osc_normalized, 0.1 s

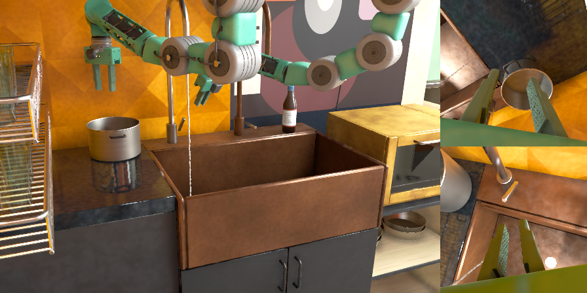R 556 152 180, 44 28 -86, 48 -87 -4, 19. L 463 500 280, 1 0 -100, 71 71 1, 46. Base. Camera -983 631 567, 89 -33 -33, -35 -94 0

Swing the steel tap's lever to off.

[0.113, 0.067, -0.055, 0.017, -0.052, 0.051, 1.00, 0.024, 0.009, -0.034, -0.003, 0.010, -0.105, 0.12, 0.000, 0.000, 0.000]
